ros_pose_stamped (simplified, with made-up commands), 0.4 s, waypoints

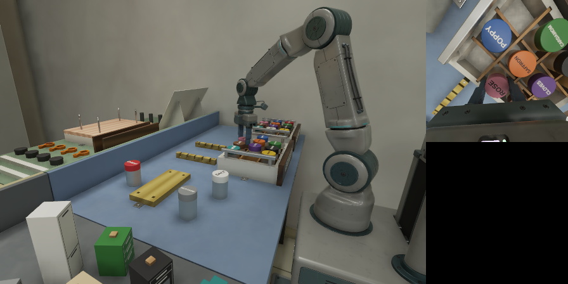R 428 -223 84, 0 0 -100, -75 66 0, 47. Base. Camera 181 673 363, 38 -87 -30, -91 -41 2
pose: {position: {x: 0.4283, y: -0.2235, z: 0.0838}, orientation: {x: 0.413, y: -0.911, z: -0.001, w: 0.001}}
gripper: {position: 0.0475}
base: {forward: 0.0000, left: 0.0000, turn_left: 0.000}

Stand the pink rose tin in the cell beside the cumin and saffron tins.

pose: {position: {x: 0.4283, y: -0.2233, z: 0.0830}, orientation: {x: 0.413, y: -0.911, z: -0.001, w: 0.001}}
gripper: {position: 0.0575}
base: {forward: -0.0001, left: 0.0000, turn_left: 0.000}
